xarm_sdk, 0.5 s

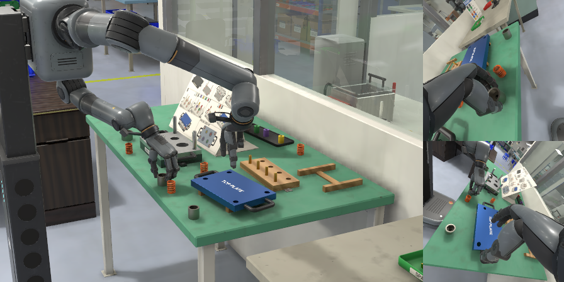R 415 -501 194, -1 0 -100, 26 97 0, 75, tips 17 1 124, 28 92 125, 6 92 124, -13 40 66. L 323 -181 34, -1 0 -100, -54 84 0, 32, tips 17 -20 124, 26 -69 125, 6 -69 125, -13 -40 67. Base. Camera -330 -2001 828, 39 86 -33, 91 -42 -1
right.set_servo_cartesian([414.8, -501.3, 193.6, 179.9, -0.5, 165.0])
right.set_gripper_position(660)
right.move_thumb(17.2, 1.1, 123.6)
right.move_index(27.7, 92.1, 124.8)
right.move_middle(5.6, 92.3, 124.4)
right.move_ring(-13.1, 40.5, 66.3)
left.set_servo_cartesian([322.9, -181.1, 33.5, 179.8, -0.7, -147.0])
left.set_gripper_position(284)
left.move_thumb(16.5, -20.3, 123.6)
left.move_index(25.5, -68.9, 124.9)
left.move_middle(5.6, -68.9, 124.6)
left.move_ring(-13.1, -40.1, 66.7)
base.move(0.0, 0.0, 0.0)

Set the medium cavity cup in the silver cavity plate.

right.set_servo_cartesian([414.6, -501.2, 193.7, 179.9, -0.5, 165.0])
right.set_gripper_position(663)
right.move_thumb(17.3, 1.1, 123.6)
right.move_index(27.3, 92.0, 124.8)
right.move_middle(5.6, 92.6, 124.4)
right.move_ring(-13.3, 40.4, 65.7)
left.set_servo_cartesian([322.9, -181.0, 33.5, 179.8, -0.7, -147.0])
left.set_gripper_position(130)
left.move_thumb(19.5, -47.7, 115.9)
left.move_index(24.5, -54.9, 120.6)
left.move_middle(5.6, -55.8, 119.3)
left.move_ring(-13.1, -40.1, 61.5)
